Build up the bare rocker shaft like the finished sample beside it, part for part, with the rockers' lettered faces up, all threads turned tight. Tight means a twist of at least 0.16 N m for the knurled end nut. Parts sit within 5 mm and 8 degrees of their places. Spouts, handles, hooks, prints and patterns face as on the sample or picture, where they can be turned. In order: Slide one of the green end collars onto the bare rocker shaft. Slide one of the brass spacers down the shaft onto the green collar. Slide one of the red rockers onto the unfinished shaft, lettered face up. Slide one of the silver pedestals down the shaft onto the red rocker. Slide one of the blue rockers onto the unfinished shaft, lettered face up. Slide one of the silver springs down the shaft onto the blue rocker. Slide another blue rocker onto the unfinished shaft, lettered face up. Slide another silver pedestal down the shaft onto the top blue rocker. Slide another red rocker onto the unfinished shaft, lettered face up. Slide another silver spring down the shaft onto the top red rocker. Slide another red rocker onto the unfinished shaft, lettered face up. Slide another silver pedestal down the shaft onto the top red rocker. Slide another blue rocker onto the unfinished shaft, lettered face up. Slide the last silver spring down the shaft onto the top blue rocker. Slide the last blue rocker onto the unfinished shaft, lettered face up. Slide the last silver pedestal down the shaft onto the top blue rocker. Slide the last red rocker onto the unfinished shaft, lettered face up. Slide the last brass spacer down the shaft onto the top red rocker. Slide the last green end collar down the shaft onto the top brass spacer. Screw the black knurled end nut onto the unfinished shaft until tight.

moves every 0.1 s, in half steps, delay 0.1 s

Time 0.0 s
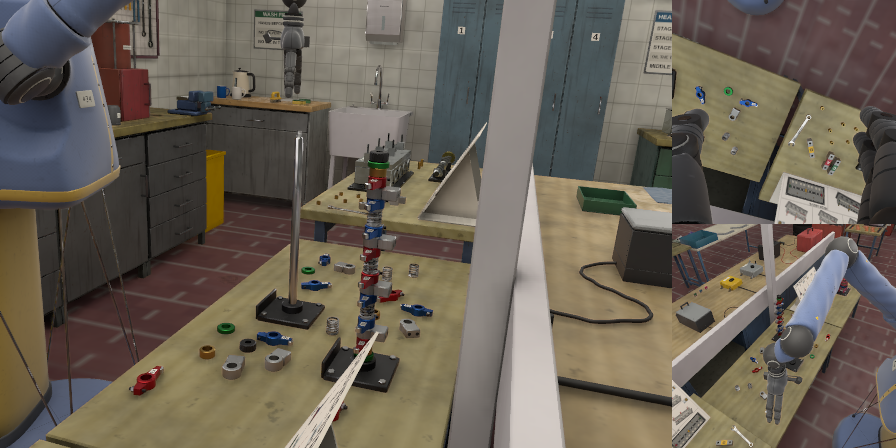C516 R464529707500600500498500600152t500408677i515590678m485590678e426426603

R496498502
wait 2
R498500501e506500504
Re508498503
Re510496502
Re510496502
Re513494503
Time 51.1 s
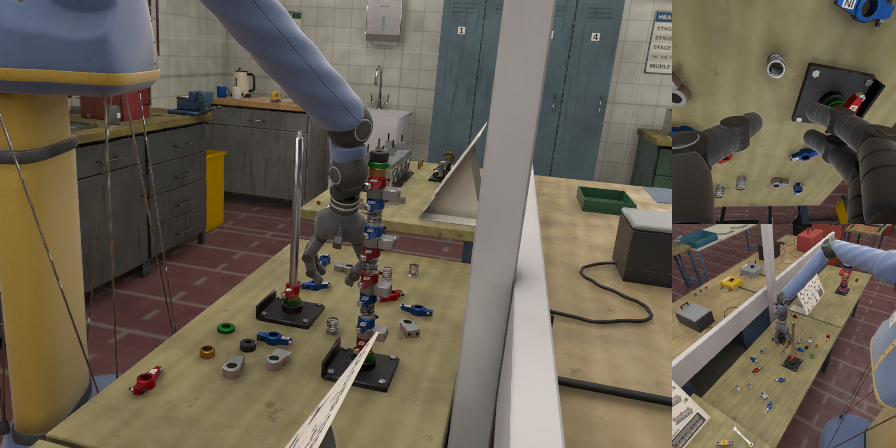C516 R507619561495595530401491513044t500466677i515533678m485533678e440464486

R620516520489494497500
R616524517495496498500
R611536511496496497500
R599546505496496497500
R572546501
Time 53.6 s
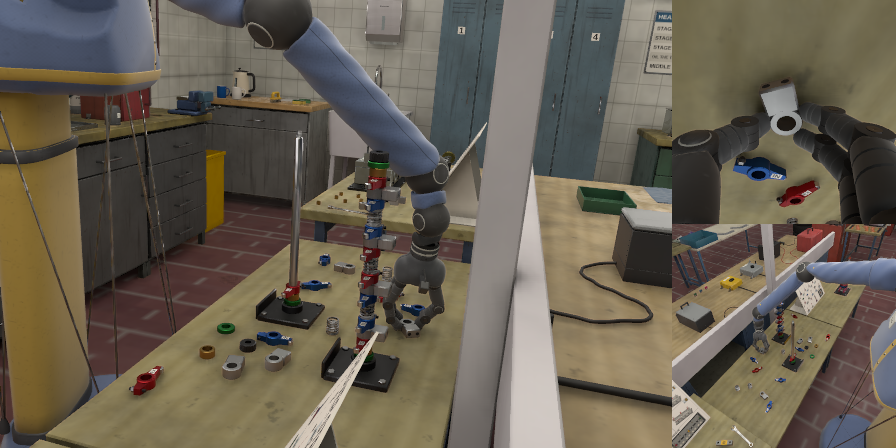C516 R547644564494597524400493505024t500476678i515524680m485521678e469485528

Rt500508496i500493496m500499498
Rt500508497i500493498
Rt500508498m500498500
Ri500492498
hold
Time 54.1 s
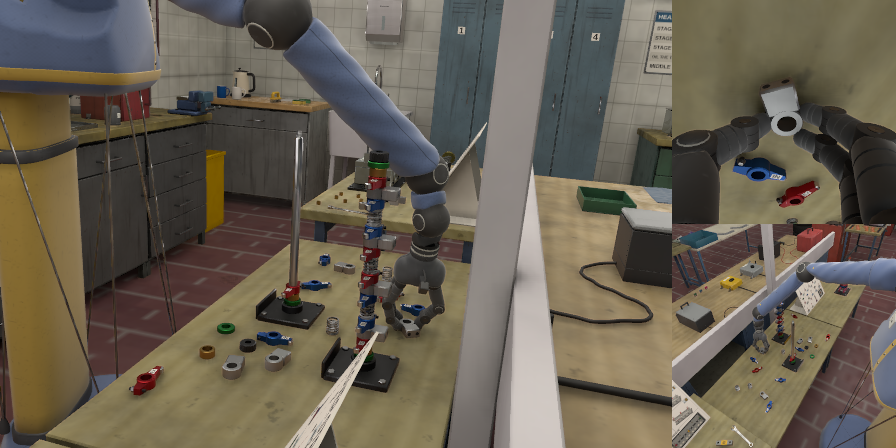C516 R547644564494597524400493505024t500476676i515525679m485522678e469485528

hold
R498488501
R496478502
R490462503
R480444506500498500500
R465418511500492500500m500497499e485454454
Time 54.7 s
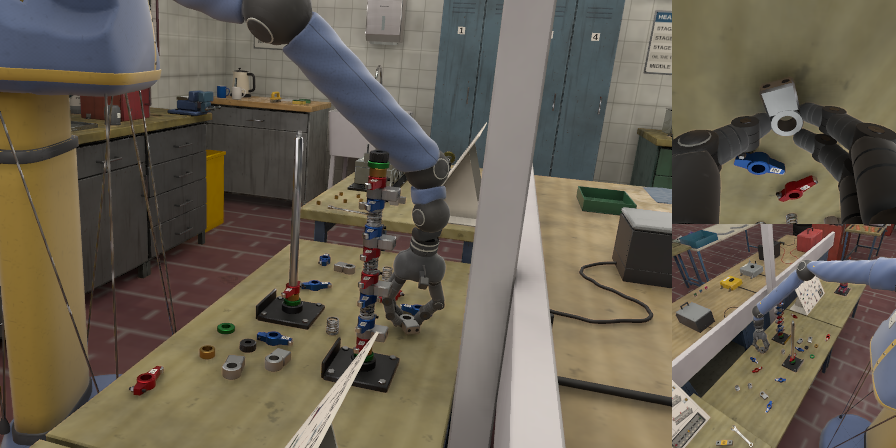C516 R547641564494597523400493505024t500476677i515525679m485521678e469482525

R452398516500484500500t500508497i500490497m500496498e481444445
R445386519500476500500t500509497i500489497m500495498
R440382524501472502500
R439380526501470502500
R440380528499468503500
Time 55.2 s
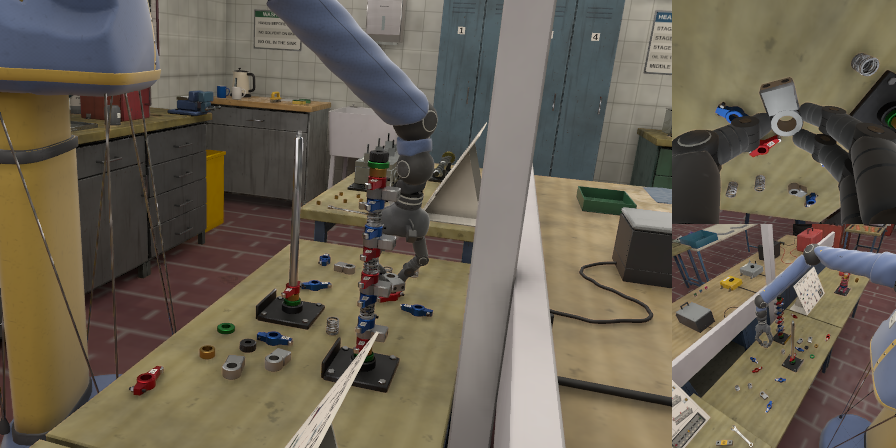C516 R534615568492597522401494490023t500477677i515524679m485521677e462464509

R442380527500466504500
R442378527500464504500
R442380527499462503500e485442483
R443378529499462503500e485444483
R445378528500462504500e490438494
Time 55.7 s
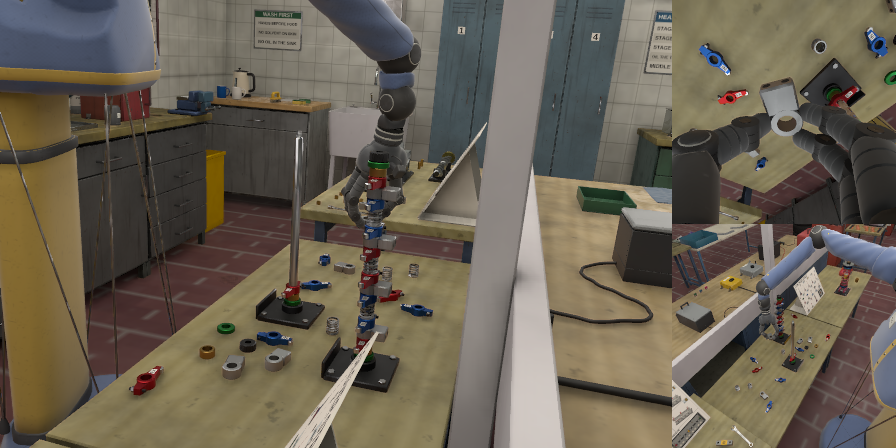C516 R521587573486597519407494463023t500477677i515524679m485521677e456443501

R448376531500462504500e495430503
R446382530499462503500e489430501
R442378527501464502500e484430499
R432384521500466504500e478434493
R422388515500468504500e471436488
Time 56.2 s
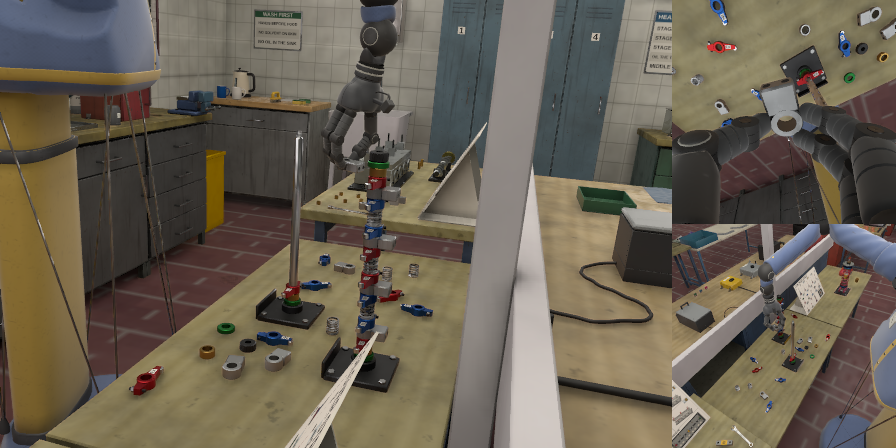C516 R505553581481597512427494432023t500477677i515524679m485521677e451425498

R412406509499472503500
R408424504499476503500e463462476
R419450503499482503500e469462484
R436470506499488503500e479474490
R462486506e491492496
